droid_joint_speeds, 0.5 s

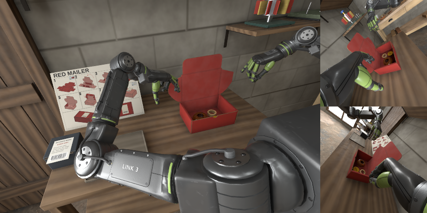R joints 70 61 -47 102 115 -73 -34, 453 -197 1043, 7 25 -96, 26 93 26, 0, tips 14 41 124, 21 51 126, 4 50 125, -12 51 122, -28 90 109. L joints 65 53 -36 96 109 -83 -35, 470 202 1043, 6 -24 -97, -24 94 -25, 84, tips 15 3 125, 22 -97 126, 5 -95 126, -11 -49 105, -21 -39 86. Torso joints 359. Base. Camera -64 351 1379, 80 -17 -57, -26 -96 -8

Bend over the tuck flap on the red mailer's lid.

[0.00, 0.00, 0.00, 0.00, 0.00, 0.00, 0.00, 1.00, 0.000, 0.000, 0.000, 0.000, 0.000, 0.000, 0.000, 0.000, 0.000, 0.000, 0.000, 0.000, 0.000, 0.000, 0.000, 0.00, 0.00, 0.00, 0.00, 0.00, 0.00, 0.00, 0.00, 0.000, 0.004, -0.001, -0.002, -0.006, -0.002, 0.000, -0.008, -0.001, 0.000, -0.052, -0.003, -0.007, -0.086, -0.008, 0.000, 0.000, 0.000, 0.000]
